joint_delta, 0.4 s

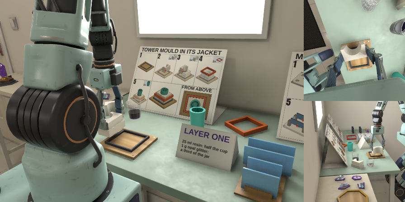R joints -6 19 28 123 -13 40 -50, 364 206 888, 0 2 -100, 100 5 1, 79. Torso joints 305. Base. Camera -181 -325 1230, 78 51 -36, 53 -85 -6

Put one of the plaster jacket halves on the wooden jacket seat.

R595467477550526481406490
